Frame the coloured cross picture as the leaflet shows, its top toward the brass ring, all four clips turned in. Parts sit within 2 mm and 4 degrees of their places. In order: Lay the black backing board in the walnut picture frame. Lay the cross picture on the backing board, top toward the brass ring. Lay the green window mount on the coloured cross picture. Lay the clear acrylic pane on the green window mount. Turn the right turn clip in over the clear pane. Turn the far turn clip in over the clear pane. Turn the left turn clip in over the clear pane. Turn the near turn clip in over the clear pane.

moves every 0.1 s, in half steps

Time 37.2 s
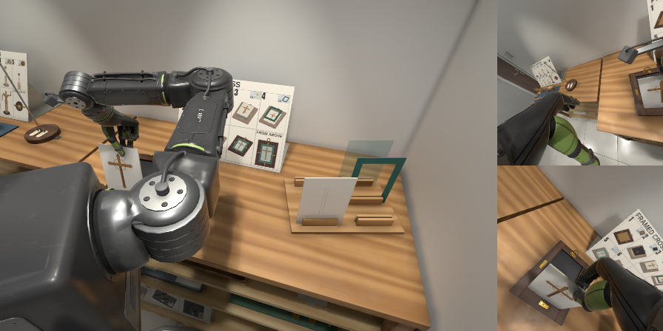C541 R410619396502598478518521596000t515540624i523553625m506553625r490543556l478541551e481566379 L351582366500600500531500405096t515512623i521394624m504394625r487393622l472396602e300561299

hold
hold
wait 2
R501504502498500501500t500506498i500497499m500497499
R502506509493500502500t499500500i500499500m500499500
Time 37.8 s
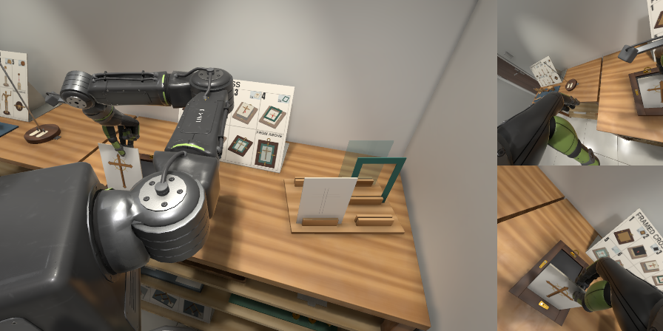C541 R410619397502597477518522596000t514539624i523553625m506553625r490543556l478541551e481566379 L351582366500600500531500405096t515512623i521394624m504394625r487393622l472396602e300561299

R506510518487500503500t500498500i500502500m500502500
R508512527483500504500t500496500i500504500m500504500
R510508527487500503500t501490500i500511500m500512500r500499502l500499502
R508504525t501478500i500522500m500522500r500498506l500499504
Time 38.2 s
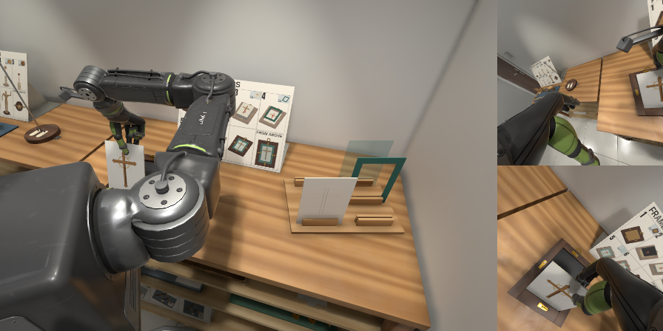C541 R411621402500595467517532593016t515531624i523562626m506562625r490542557l478541552e482568379 L351582366500600500531500405096t515512623i521394624m504394625r487393622l472396602e300561299

R510506534t501482500m500519500r500498506l500499503
R512512540t500489500r500500502l501499505
R513524538r500499503
R510536534r500499503l501499504
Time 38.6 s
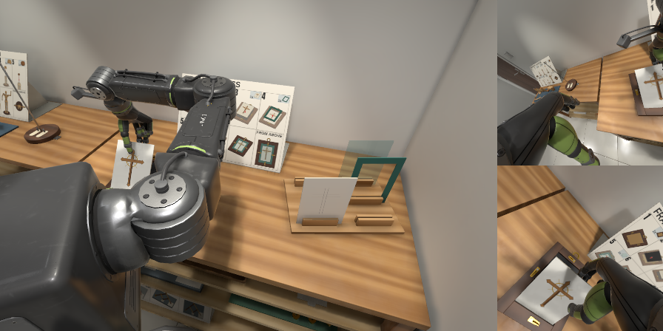C541 R413626411500595467517532593046t515516625i523577625m506577625r490540563l479539558e483570379 L351582366500600500531500405096t515512623i521394624m504394625r487393622l472396602e300561299

R509542529501502502500r500499503l500500502e500518500
R507544522501504504500r500500502l500500501e500518500
R506546518501506504500
R507548514499506504500r500501501
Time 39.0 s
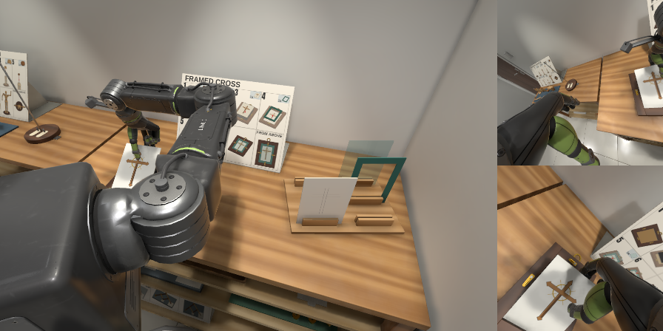C541 R414636416497594467520533592047t515516625i523578625m506578625r490540565l479539559e483575379 L351582366500600500531500405096t515512623i521394624m504394625r487393622l472396602e300561299

R506546516499504504500
R506542518499504504500
R505536520501504504500i501499500
R507530522501504504500
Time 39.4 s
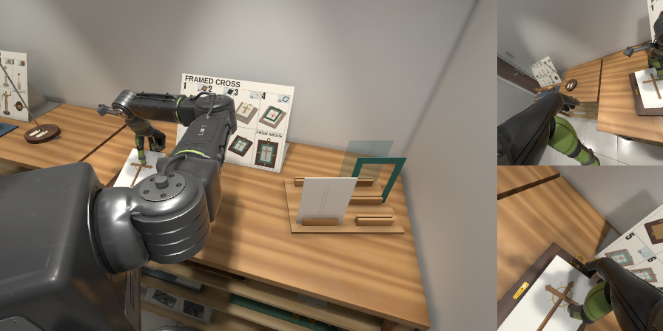C541 R415646420493594467521534592046t515516625i524577625m506578625r490540566l479539559e482580379 L351582366500600500531500405096t515512623i521394624m504394625r487393622l472396602e300561299

R507530520
R506528518
R506518518
R506504518
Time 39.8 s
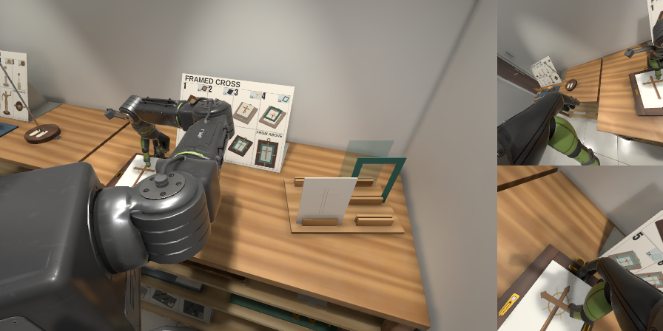C541 R417651425492594466522534591046t515516625i524577625m506578625r490540566l479539559e481584379 L351582366500600500531500405096t515512623i521394624m504394625r487393622l472396602e300561299

R506492516
R505484512502500499500
R501464502507500498500e504478501
R500446494511500499500e507468504
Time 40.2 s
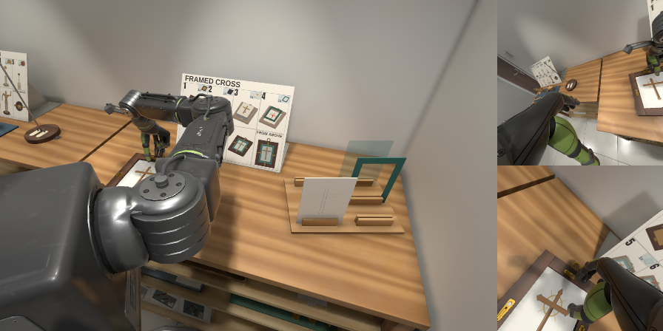C541 R417646427493595470522531592046t515516625i524577625m506578625r490540566l479539559e480582379 L351582366500600500531500405096t515512623i521394624m504394625r487393622l472396602e300561299

R500448492509500498500e508474502
R502464492506500500500e503482503
R501482496
R500492498
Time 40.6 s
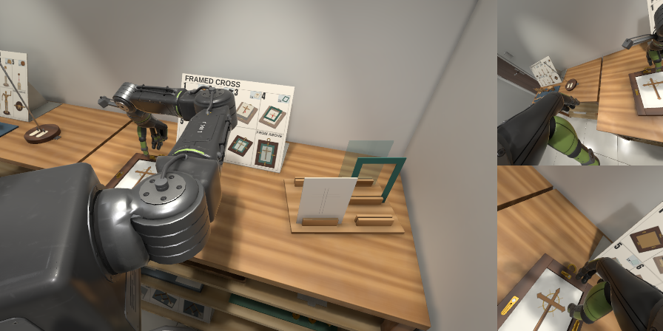C541 R417639426494596473522527594046t515516625i524577625m506578625r490540566l479539559e482577379 L351582366500600500531500405096t515512623i521394624m504394625r487393622l472396602e300561299

hold
hold
R512490495t500506500i500494500m500494500
R525480492502500499500t500502500i499499500m500499500
R547466487504498499500t500507499i499497499m500497499r500500499l500500499
